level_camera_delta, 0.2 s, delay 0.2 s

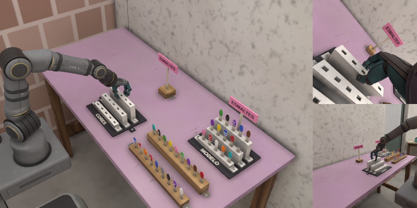R -150 959 1158, 1 100 -2, 81 1 58, 20, tips 13 22 105, 18 55 105, 4 55 106. Base. Camera 1046, 0 66 75, 100 0 0

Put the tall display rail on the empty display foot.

R499499500500500500510t500494500i500506500m500506500 B500500500
